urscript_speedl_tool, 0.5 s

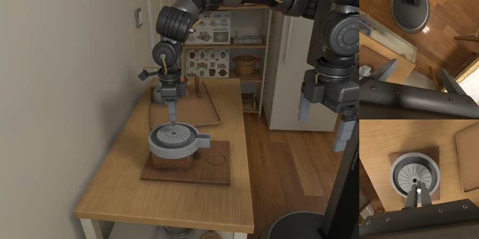R -44 436 768, 0 100 0, 6 0 100, 10. L 286 339 507, 0 100 0, 22 0 -98, 110. Camera 605, -3 51 86, 100 5 0

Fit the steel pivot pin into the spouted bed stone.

speedl(in_tool([0.000, -0.022, 0.015, 0.00, 0.00, 0.00]), a=5) # right
rq_move(254) # right
speedl(in_tool([0.000, 0.001, 0.000, 0.00, 0.00, 0.00]), a=5) # left
rq_move(0) # left
